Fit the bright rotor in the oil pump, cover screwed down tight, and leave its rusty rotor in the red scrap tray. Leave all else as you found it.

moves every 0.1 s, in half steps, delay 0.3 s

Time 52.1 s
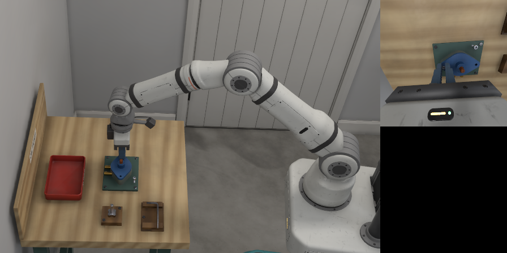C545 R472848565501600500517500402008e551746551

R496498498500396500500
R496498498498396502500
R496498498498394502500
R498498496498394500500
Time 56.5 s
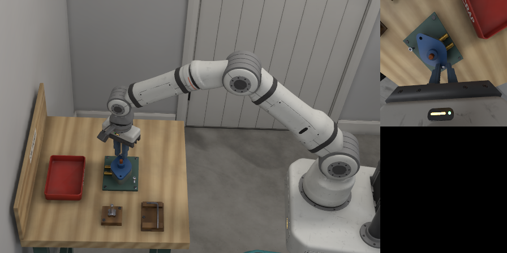C545 R471848565501600500416500554015e551746551

hold
R500500500500500500485
hold
hold
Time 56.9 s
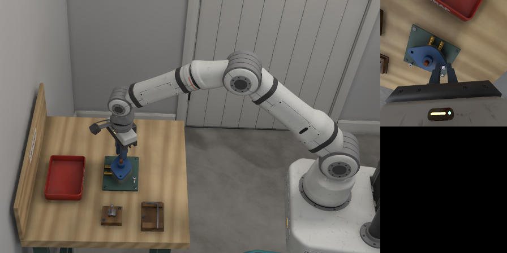C545 R471848565500600500443500582015e551746551

hold
hold
hold
R500500500500458500500
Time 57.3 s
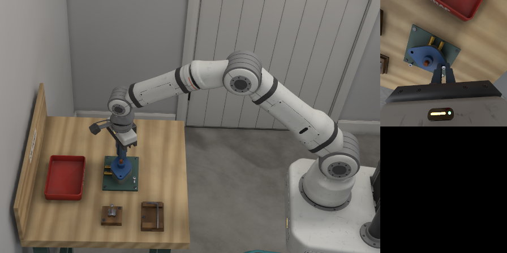C545 R471848565500600500443500582009e551746551

R500498500500414500500
R500498500500396500500
R500500500500396500500
R500500502500396500500
R498498502500396500500
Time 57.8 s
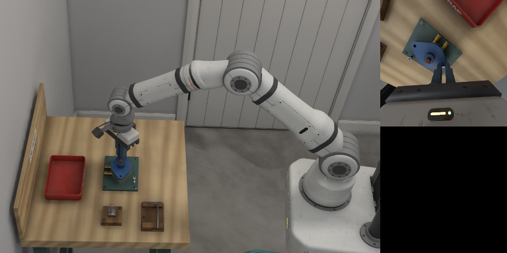C545 R471848565500600500421500561008e551745551

R498498502500396500500
R498498502500396500500
R498498502500394500500
R498500502500394500500
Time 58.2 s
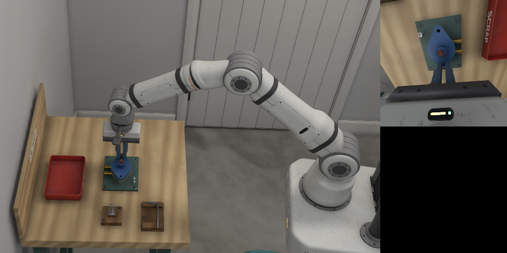C545 R471848565500600500401500489008e552745551

R496500500500396500500
R496498500500396500500
R496500500498396500500
R496500500498396502500
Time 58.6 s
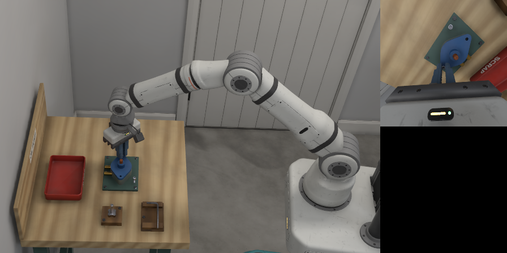C545 R471848565500600500437500423008e552745551

R496500500498394502500
R496500500500394502500
R496498498500396502500
R496498498500396502500
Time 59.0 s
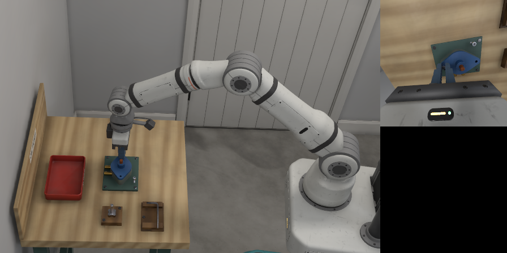C545 R471848565501600500508500400008e551746551

R496498498498396500500
R496500498498394500500
R496500498498394502500
R498498498500396502500
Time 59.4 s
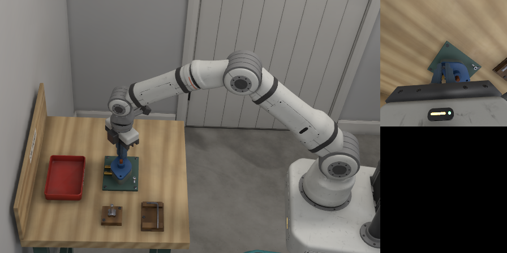C545 R471848565500600500575500434008e552745551

R498498498500396502500
R498498498498396500500
R498498498498396500500
R498500498498398500500
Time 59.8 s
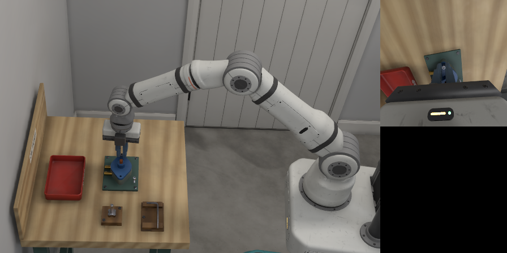C545 R471848565500600500600499505008e551746551

R500500498500418502500
R500500498500444502500
R500500498500464500500
R500500498498478498510
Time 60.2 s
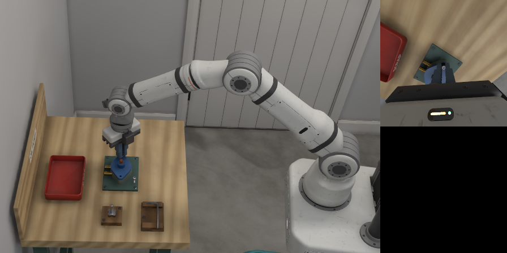C545 R471848565501600500569499573008e551746551

R500500498498490500507
hold
hold
R500498500500508500500
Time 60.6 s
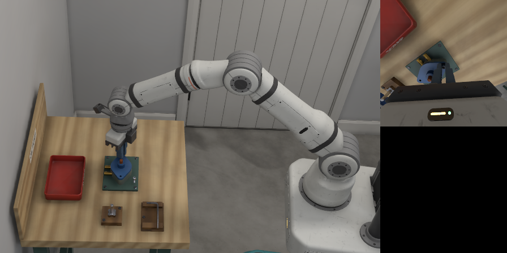C545 R471848565500600500543500590008e551746551

R500498500500546500500
R500500500500586500500
R500500500500606500500
R500500500502608500500
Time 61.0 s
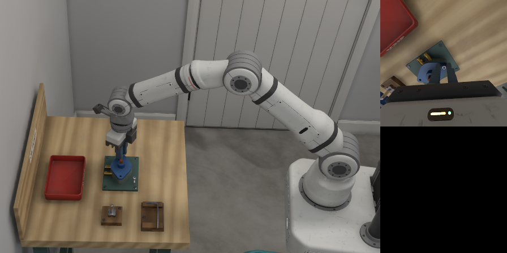C545 R471848565500600500544500590015e552745551

R502498500502610500500
R502500500500610500500
R500500502500610500500
R500500500500608500500
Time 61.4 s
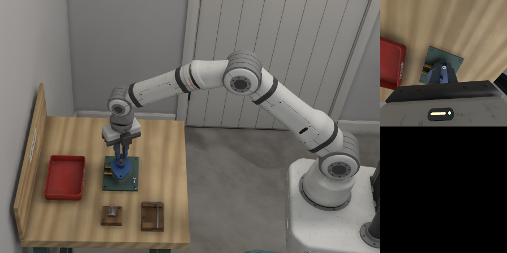C545 R471848565500600500591500541015e551745551

R500498500500608500500
R500498500500610500500
R500500500500610500500
R500500500500610500500
